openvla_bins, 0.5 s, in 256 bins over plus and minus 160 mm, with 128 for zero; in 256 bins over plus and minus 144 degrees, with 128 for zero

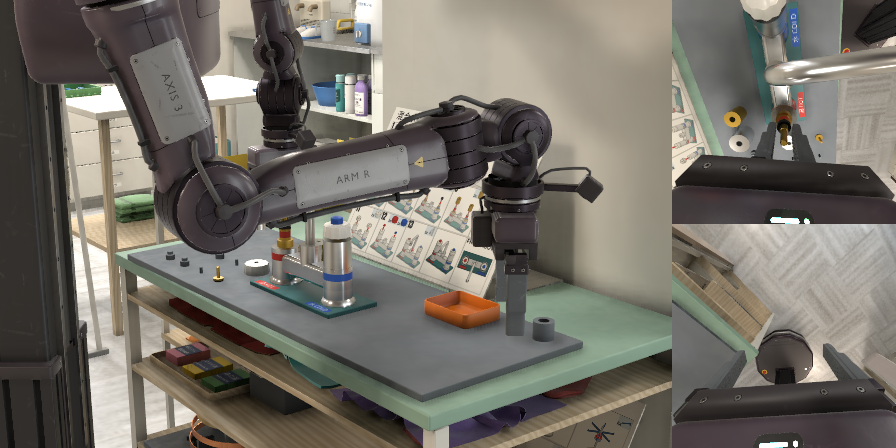R 202 97 1306, 1 97 25, -4 25 -97, 110. L -88 -15 1911, 2 97 26, -91 12 -39, 22. Base. Camera 608, -2 -97 -25

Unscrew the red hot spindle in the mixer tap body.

128 128 128 128 128 128 255 128 128 128 128 146 133 0 128 128 128
